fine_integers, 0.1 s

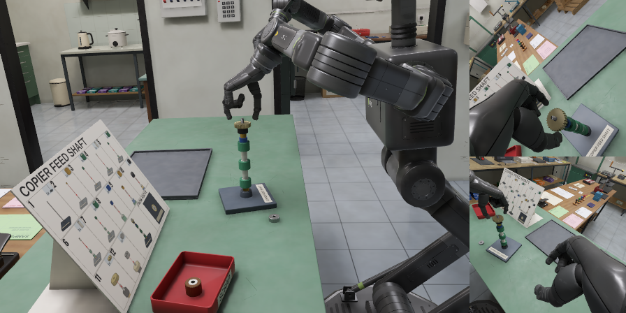R 377 -194 337, -17 39 -91, 92 40 0, 26, tips 15 18 124, 15 75 125, 6 44 74, -10 40 66, -21 39 59. L 452 129 249, 0 0 -100, -99 13 0, 35, tips 15 -12 124, 15 -81 125, 7 -44 74, -10 -40 66, -22 -39 60. Base. Camera 364 1199 540, 10 -93 -35, -99 -8 -6
37662,-19407,33683,-15153,-23038,-3334,2594,1548,1831,12423,1517,7494,12523,630,4354,7399,-956,4038,6562,-2130,3936,5945,45159,12911,24881,-20676,23644,-89,3491,1488,-1224,12441,1477,-8063,12519,663,-4367,7409,-983,-4012,6616,-2153,-3873,5969,0,0,0

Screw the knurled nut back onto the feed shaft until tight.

37643,-19402,33686,-15160,-23043,-3314,2629,1558,1843,12426,1522,7458,12519,629,4359,7414,-967,4017,6539,-2130,3956,5945,45193,12942,26449,-20676,23645,-82,3459,1500,-1220,12442,1481,-8053,12519,665,-4344,7370,-993,-4039,6563,-2138,-3928,5941,-4,10,0
